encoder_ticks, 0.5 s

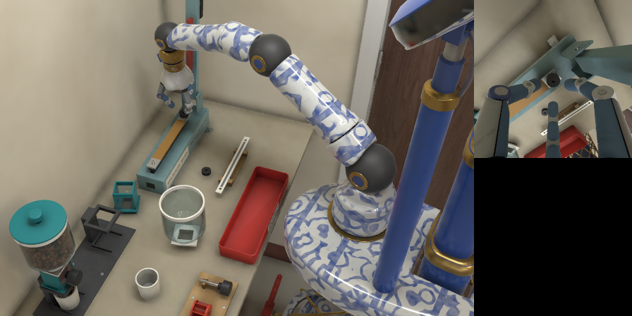R joints 9 53 3 57 -11 69 144, 668 -111 926, 2 -13 -99, -84 -54 5, 41, tips 0 -29 147, 24 14 146, -24 14 147. Torso joints 514. Base. Camera -165 931 2022, 37 -60 -71, -85 -52 -1
2151,2649,2087,2694,1925,2828,3686,41,0,-29,147,24,14,146,-24,14,147,514,0,0,2048

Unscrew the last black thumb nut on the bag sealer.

2152,2656,2084,2703,1924,2810,3687,33,0,-25,146,20,11,145,-18,11,145,514,0,0,2048
